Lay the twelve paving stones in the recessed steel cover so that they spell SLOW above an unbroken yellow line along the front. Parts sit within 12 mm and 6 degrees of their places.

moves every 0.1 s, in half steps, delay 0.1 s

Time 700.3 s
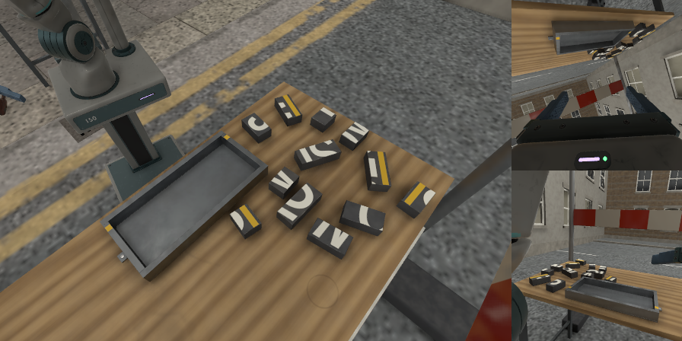C556 R364602353592533479530477593110e344521417

hold
B500500502
B500500509
B500500518
B500500529
B500500538
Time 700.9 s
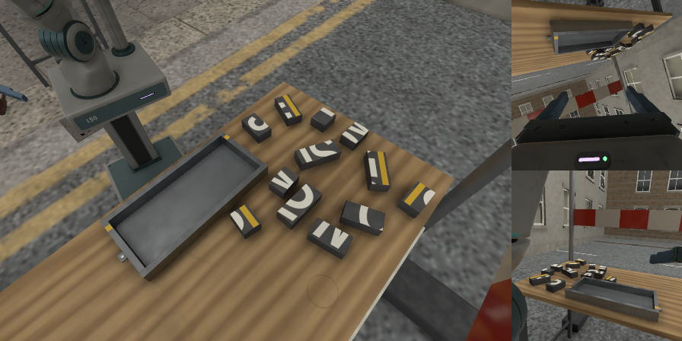C556 R366602353593532481528477593110e345521417

R503500500 B500500546
B500500553
B500500560
B500500567
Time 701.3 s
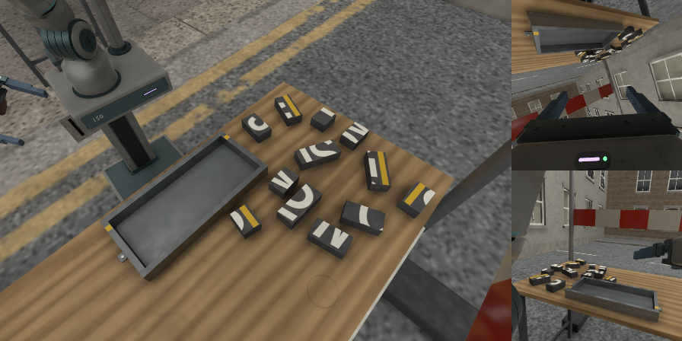C556 R377602355594532490518477596110e350521417

B500500572
B500500577
B500500581
B500500585
